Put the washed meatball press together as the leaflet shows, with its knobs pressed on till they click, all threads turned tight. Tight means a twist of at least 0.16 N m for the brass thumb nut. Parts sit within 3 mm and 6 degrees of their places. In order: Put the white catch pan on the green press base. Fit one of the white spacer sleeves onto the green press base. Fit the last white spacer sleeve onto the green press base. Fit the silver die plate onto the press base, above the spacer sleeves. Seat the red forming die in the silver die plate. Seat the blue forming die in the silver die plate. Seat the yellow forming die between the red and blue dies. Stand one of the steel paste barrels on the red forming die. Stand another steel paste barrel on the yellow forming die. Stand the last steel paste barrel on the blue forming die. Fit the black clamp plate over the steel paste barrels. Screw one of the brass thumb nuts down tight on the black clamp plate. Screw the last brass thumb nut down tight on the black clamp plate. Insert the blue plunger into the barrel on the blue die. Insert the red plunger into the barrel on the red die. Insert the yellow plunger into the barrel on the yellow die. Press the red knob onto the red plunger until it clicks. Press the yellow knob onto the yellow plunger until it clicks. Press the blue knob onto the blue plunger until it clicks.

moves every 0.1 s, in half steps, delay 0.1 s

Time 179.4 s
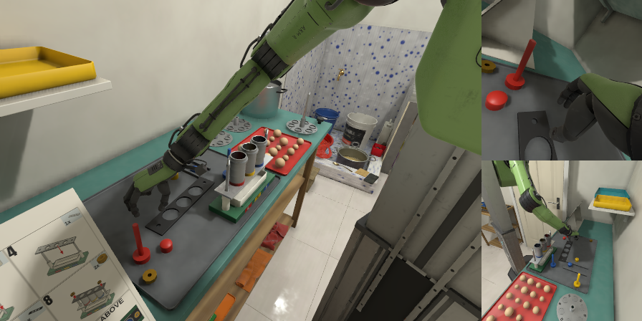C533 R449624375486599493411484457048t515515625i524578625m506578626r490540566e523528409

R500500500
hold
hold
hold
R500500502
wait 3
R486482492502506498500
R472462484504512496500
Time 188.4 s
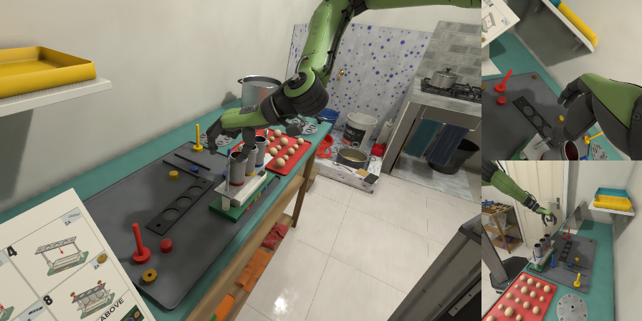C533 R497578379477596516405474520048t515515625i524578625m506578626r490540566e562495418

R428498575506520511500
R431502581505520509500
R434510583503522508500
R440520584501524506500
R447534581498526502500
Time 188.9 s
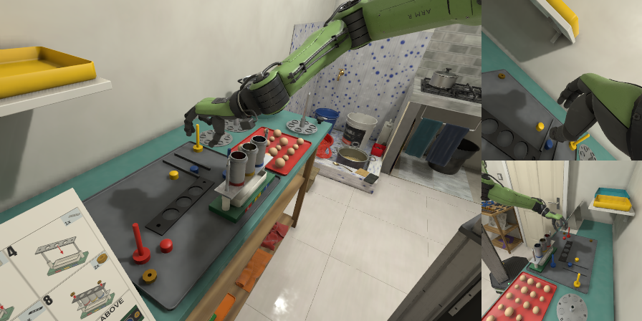C533 R480580399472593525413465535048t515515625i524578625m506578626r490540566e570512418

R456556569495526497500
R463574552493524491500
R473588522488518488500
R479592495486512486500
R485590468485506484500
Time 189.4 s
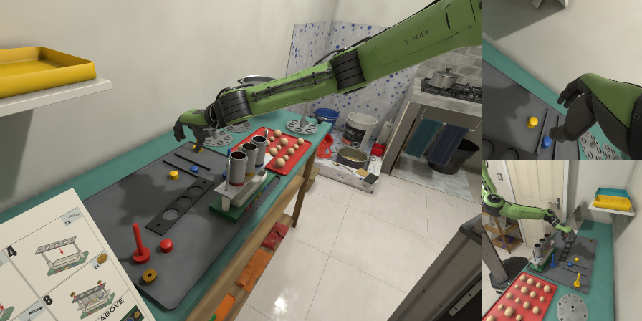C533 R470597414483595524421472554048t515515625i524578625m506578626r490540566e568536402

R489584451485502484500
R491572441488500486500
R492562436488498488500
R493550438490496489500
R494538444491496491500
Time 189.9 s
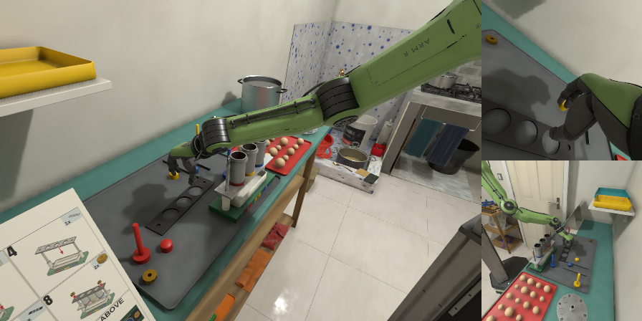C533 R467618401496599513420490558048t515515625i524578625m506578626r490540566e558546382

R495528454493496493500
R496522462495496495500
R499512478
hold
hold
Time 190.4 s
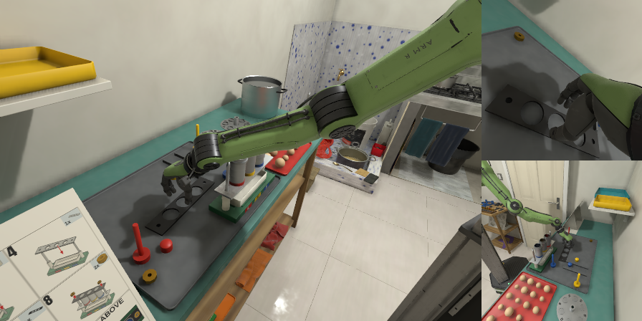C533 R466625390502600507417498556048t515515625i524578625m506578626r490540566e554548373

hold
hold
R500516502496500503500
R500530502494500503500
R500532502494500503500
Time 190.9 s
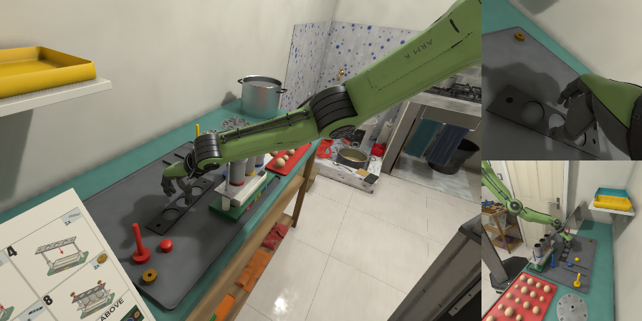C533 R466626390501600506417497556048t515515625i524578625m506578626r490540566e554548373

R498524502496500503500
R500514500
R502508500498500500500
hold
R503506504500500500500
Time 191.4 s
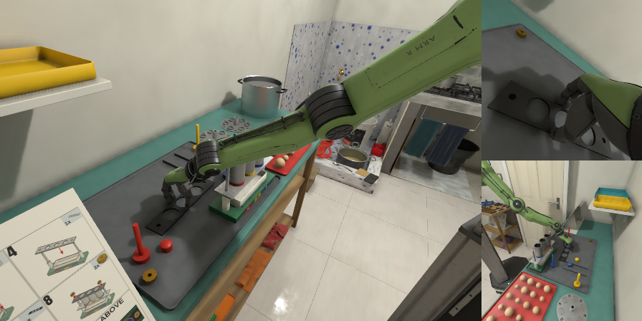C533 R465631390499600503417498556048t513516624i524578625m506578626r490540566e550547369

Rt503500500
R505506505t504500500
Rt504504500i500495500m500495500
Rt503505501
Ri500495500m500495500
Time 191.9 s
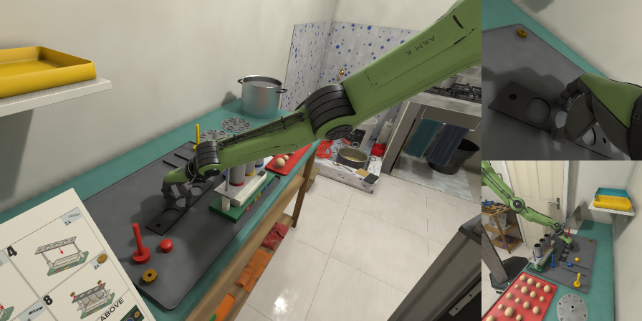C533 R465631389500600503417498556046t512516624i524576626m506577626r490540566e550547369

Ri500494500m500494500
Rt503505500i500494500m500499500
Rt503506500i500494500m500499499
Ri500494500
Rt502507500i500499500
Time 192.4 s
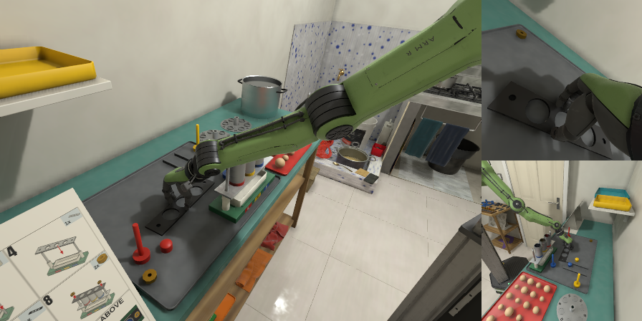C533 R465631390499600503417498556041t513517625i524570626m506575626r490540566e550547370

Rt502503500
Rt503518496i498489497m500492498r500500499
Rt504534489i497481494m499484495r500500497
Rt506547481i496474491m499478492
Rm499478492r500500497
Rr500500497
hold
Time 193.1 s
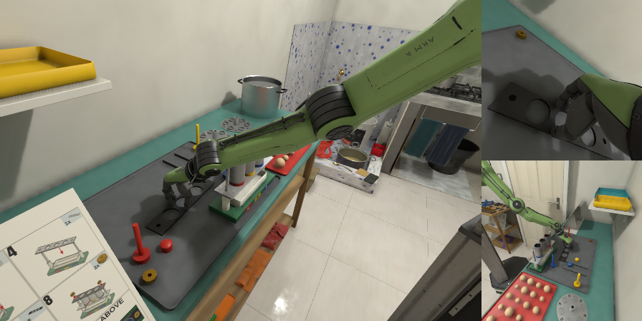C533 R465631389499600503417497556040t513518625i524570626m506575625r490540563e551547370

Rr500500497
hold
R504504501r500501497
R502492500500506498500
R502474500500512498500
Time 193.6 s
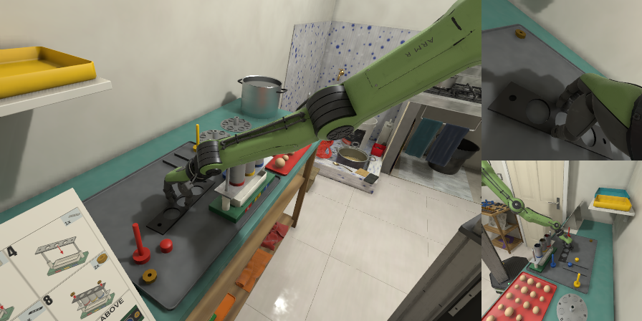C533 R466631390499600503417497556033t513520624i523572626m505565622r490541558e551547370

R498450500500518500500t507540483m500497500r500501498
R500434500500524500500
R500422498500530500500
R499416492500532500500
R500414474500524498500
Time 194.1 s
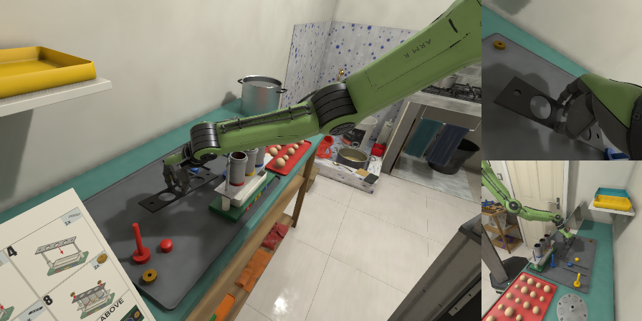C533 R466613390500600503433498574025t511527623i524578627m505555619r490542556e555547377

R501416451
R505430428499494496500
R511442413499480496500
R516452407499472496500
R521452408500470498500
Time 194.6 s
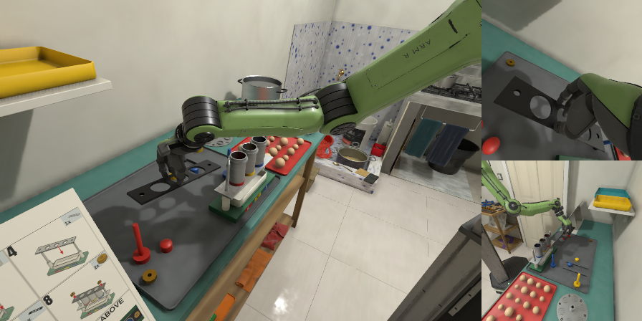C533 R468596372502600503429499570025t511527623i524578627m505555619r490542556e556548376

R527450409500470498500
R533450412500470498500
R538448415500470500500
R543448421500470500500
R546448428502472500500
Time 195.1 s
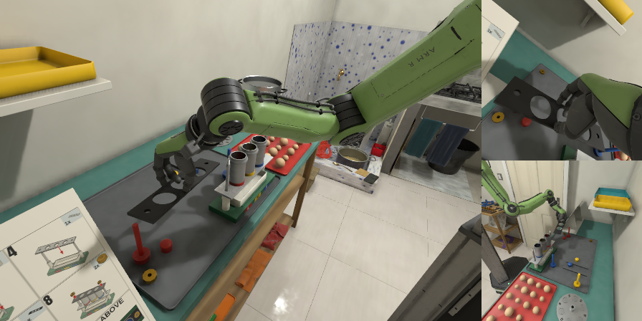C533 R475584352501600504414499551025t511527623i524578627m505555619r490542556e560552374

R547450436500474500500
R545456447500478500500
R540464458500480500500
R534470469500484500500
R527476476500488500500
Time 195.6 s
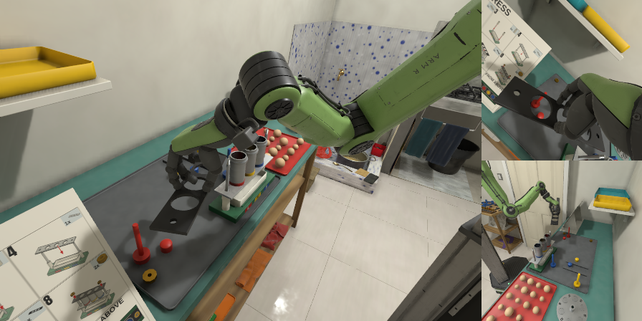C533 R487572339499600505405498532025t511527623i524578627m505555619r490542556e563555371

R516486485500494500500
hold
hold
hold
B501500496
B502500485
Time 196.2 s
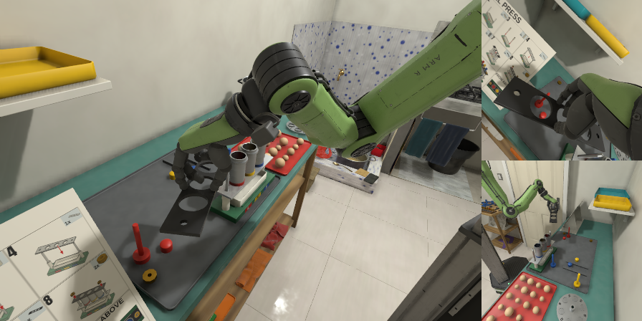C533 R489570336499600505404498528025t511527623i524578627m505555619r490542556e564556369

B504500469
R500500502 B507500453
R501500504 B509500441
B510499432
B511499427
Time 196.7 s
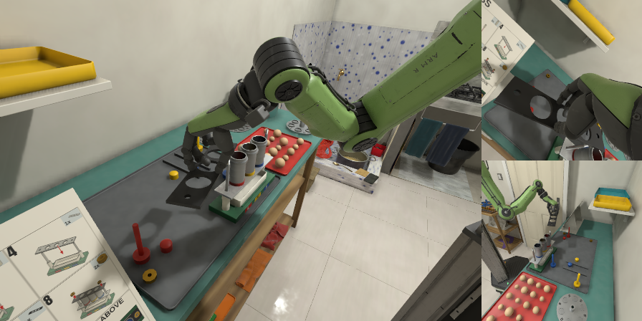C533 R491570353500600505408498540025t511527623i524578627m505555619r490542556e569556377

B511499427
B511499430
B510499437
B508500447
B505500461
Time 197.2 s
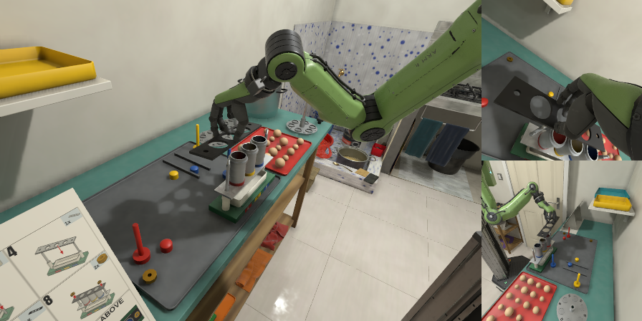C533 R500570387501600505421498562025t511527623i524578627m505555619r490542556e582556390

B503500477
hold
R501498497
hold
hold
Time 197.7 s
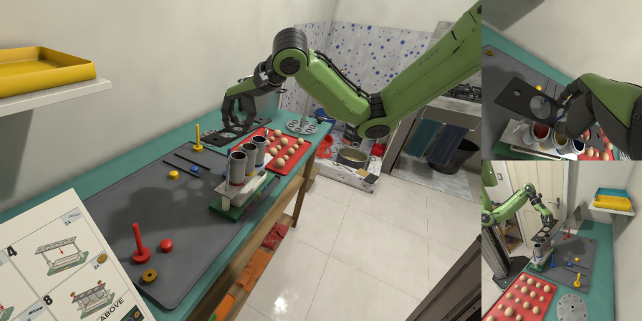C533 R505570396501600505426498567025t511527623i524578627m505555619r490542556e587556393

hold
R507482507504500499500
R513466513509500499500
R519454516511500498500
R522450519512500496500
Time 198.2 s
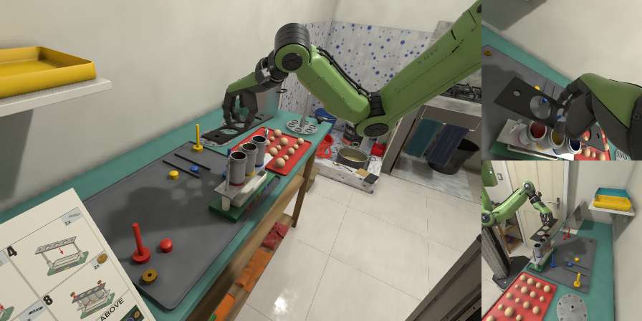C533 R506567397502600507426496567025t511527623i524578627m505555619r490542556e586555395

R522450519512500496500
R520456515511500498500
R518464512509500499500
R516472509508500497500
R511484505
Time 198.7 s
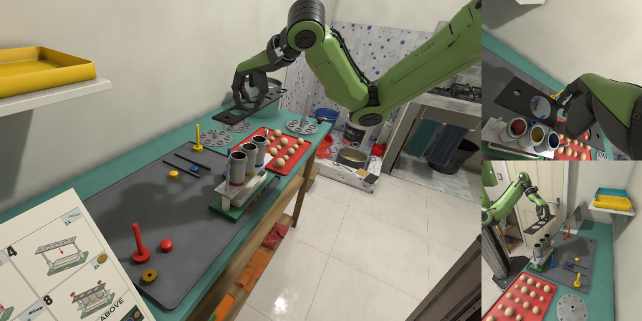C533 R511555402503598517426491567025t511527623i524578627m505555619r490542556e585551401

hold
hold
hold
R500504500
R500516500e501516502
R500532500e501532502
